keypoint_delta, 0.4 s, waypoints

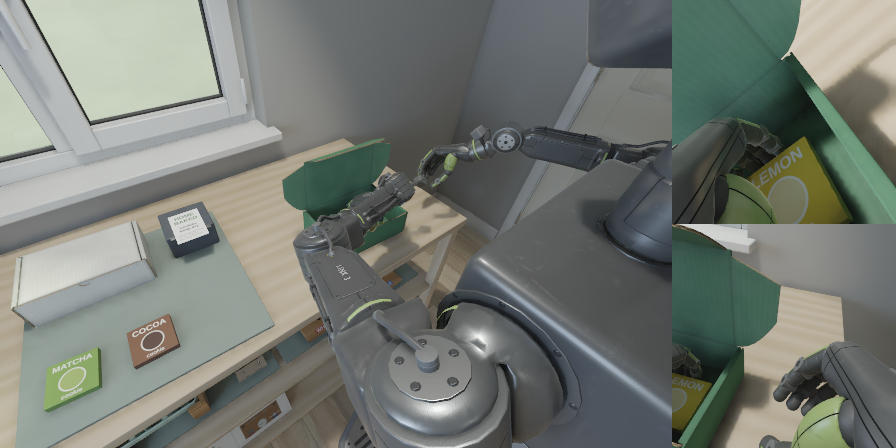R 275 509 745, -46 86 -21, -51 -6 86, 31, tips 15 24 124, 21 70 125, 4 70 125, -13 70 122, -27 72 109. L 108 628 686, 0 100 1, 55 0 -83, 79, tips 16 0 125, 21 -94 125, 4 -94 125, -13 -94 121, -28 -90 109. Base. Camera 1425, 1 68 73, 100 -2 0

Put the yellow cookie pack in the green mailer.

R500500501502501495498500503t500500500m500500500r500501500l499499500 L500500500502501496497501504t500502500i500498500m500498500r500498500l500498500 B500500500
